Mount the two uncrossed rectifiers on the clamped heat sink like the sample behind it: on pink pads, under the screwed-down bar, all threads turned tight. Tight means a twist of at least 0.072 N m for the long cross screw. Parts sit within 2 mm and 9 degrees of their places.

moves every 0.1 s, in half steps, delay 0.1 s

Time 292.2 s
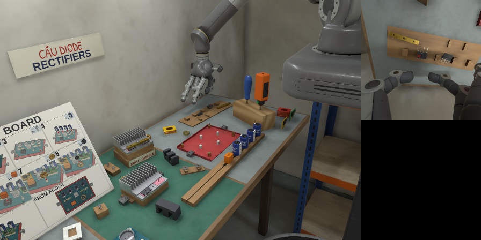C526 R520625569500600499437499422032t500471657i530624657m500526660r470625657e578494518

hold
hold
hold
hold
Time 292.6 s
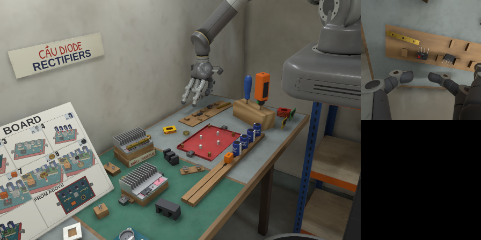C526 R520626569500600500437500422032t500471657i530624657m500526660r470625657e578495518

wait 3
Ri500486511
Ri500485512
Ri500484511
Ri500484510
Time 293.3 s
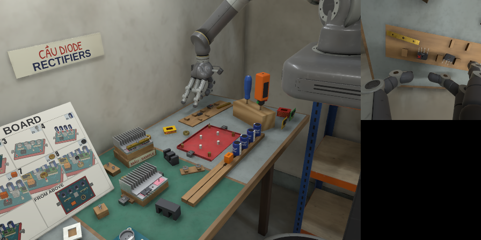C526 R520626569500600500437500422032t500471657i530613667m500526660r470625657e578495518

Ri500487507
Ri500488506
Ri500492503
Ri500493502
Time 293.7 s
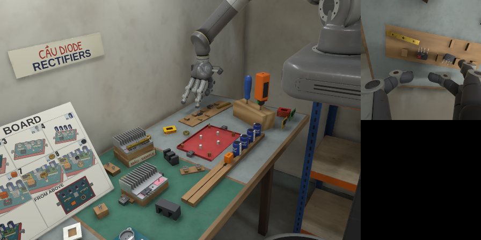C526 R520626569500600500437500422032t500471657i530598675m500526660r470625657e578495518

Ri500494502
Ri500493502
hold
hold
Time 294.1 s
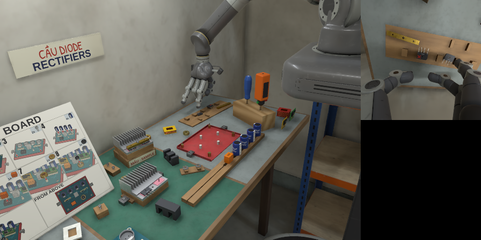C526 R520626569500600500437500422032t500471657i530588678m500526660r470625657e578495518

Ri500499500
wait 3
R500506500
R500514500
R500524500
R500528500e504524505
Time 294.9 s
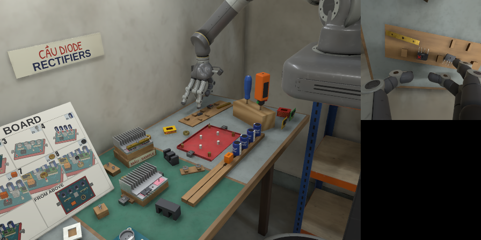C526 R520628569500600500437500422032t500471657i530586678m500526660r470625657e577496518

R502524499
R501518502
R500514500
R499510498
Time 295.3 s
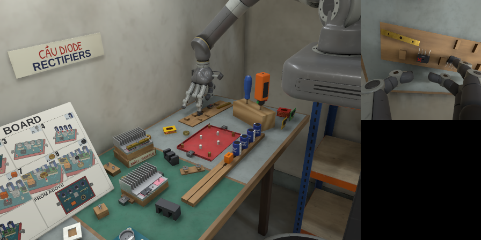C526 R520633569500600500437500422032t500471657i530586678m500526660r470625657e577501519

R502504499
R505502496
R508502494i500499501
R510502490i500498501
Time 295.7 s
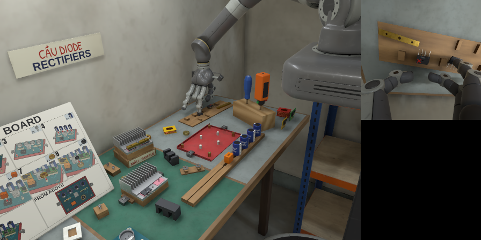C526 R520634569500600499437499422032t500471657i530587678m500526660r470625657e577502519

R512502489i500497502
R511502492i500496502
R508502494i500495502
R506502495i500494502
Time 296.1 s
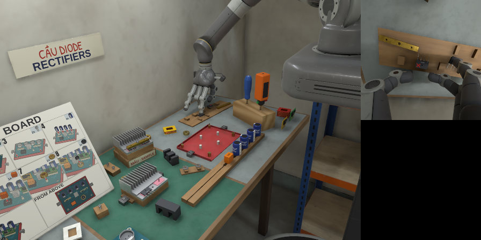C526 R523634567499600499437499422032t500471657i530588678m500526660r470625657e579500519

R503498498i500494501
R500494503i500496500
R498490504i500499499
R498486501i500503498
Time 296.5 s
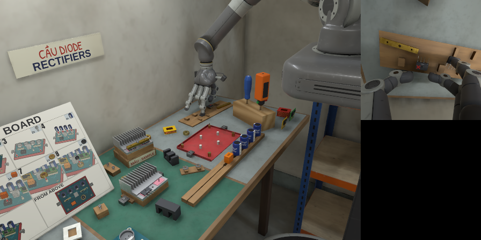C526 R523634567500600499437499422032t500471657i530582679m500526660r470625657e580499519

Ri500504499
hold
hold
hold
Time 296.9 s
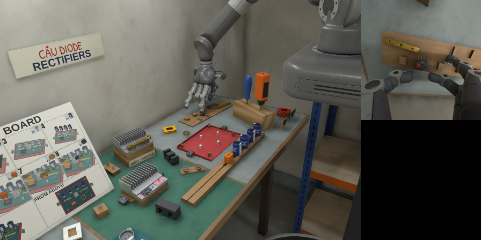C526 R523632567500600500437500422032t500471657i530586678m500526660r470625657e580497519

R500494500i500535482m500499500
R500486500t500502500i500536481m500496499r500498502
R500482500t500500501i500531481m500499500r500499500
R502482499t500501500i500511491r500500499
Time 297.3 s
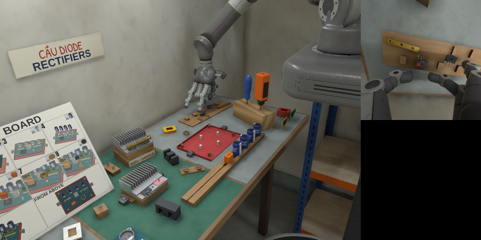C526 R523631567500600500437500422031t500472657i530613666m500525660r470625657e580496519

R500488497500506500500i500505496r500501499
R501496494500512500500
R501500492499518498500
R503500490499524498500
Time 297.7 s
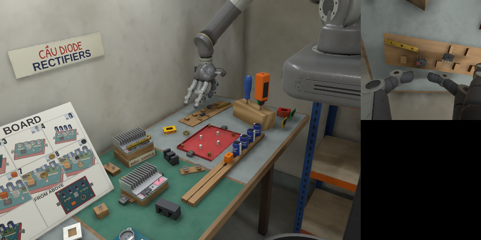C526 R523628566500600500435500424030t500472658i530625657m500525660r470625656e580494518

R502500486497530500500
R504500485497534500500
R505500484497534500500
R504500482497536500500
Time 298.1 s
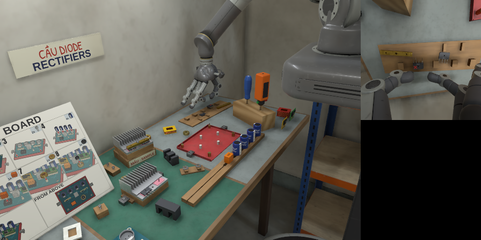C526 R524628563500600498419499441030t500472658i530625657m500525660r470625657e579492517

R504500482496536498500
R504498485496536498500
R504500485497536500500
R504500482497536500500e504492499
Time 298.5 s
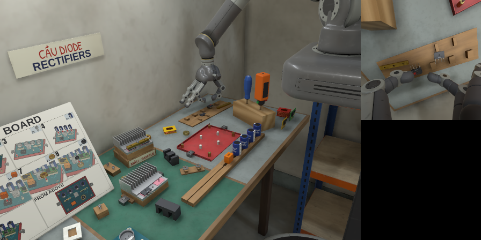C526 R525628560500600496406499466030t500472658i530625657m500525660r470625657e578490517

R504500482497536500500
R504500485497536500500
R503500483497536500500
R502498486497536500500
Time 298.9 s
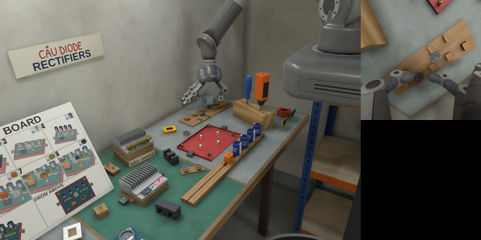C526 R526628556499600494400499494030t500472658i530625657m500525660r470625657e578487516

R503498488497536500500
R502500486496536501500
R502500486496536501500
R503500488498536501500
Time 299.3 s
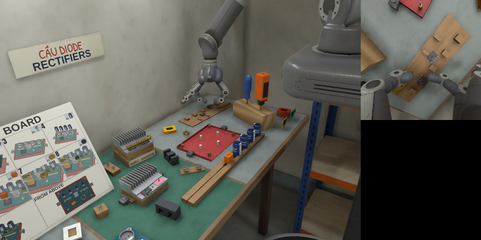C526 R526628553497600492403499522030t500472658i530625657m500525660r470625657e578485515

R502500489498536501500
R499500488497536502500
R499500488497536502500
R502500489498536501500
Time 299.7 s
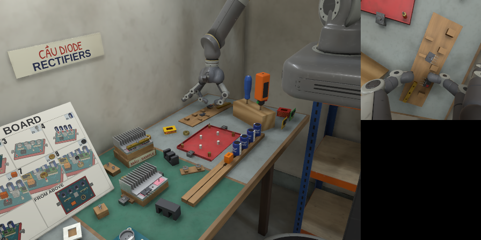C526 R526628550494599492413499549030t500472658i530625657m500525660r470625657e578483514

R500500490498534501500
R497500490497534502500
R499498491497536502500
R499500491498536501500
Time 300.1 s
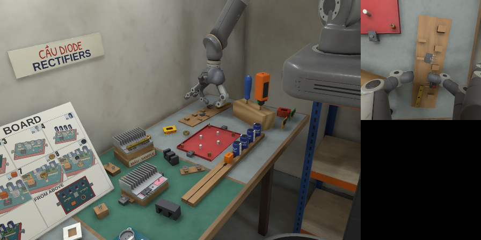C526 R526628548491599492427499568030t500472658i530625657m500525660r470625657e577481513

R497500490500536503500
R497500490498536504500
R500500493498536504500
R498500494500536503500e499492496
